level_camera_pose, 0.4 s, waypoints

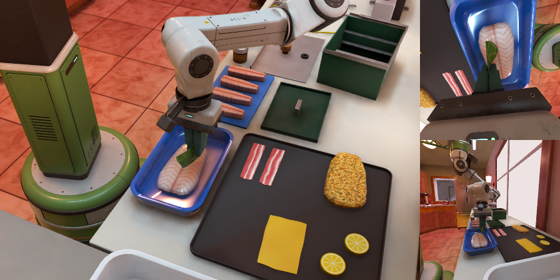R -28 631 634, 0 100 0, -92 0 38, 7. Base. Camera 1559, 0 69 72, 100 0 0
R493658409500600500408500538007 B500500500

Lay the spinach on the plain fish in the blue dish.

R486666409500600500407500536008
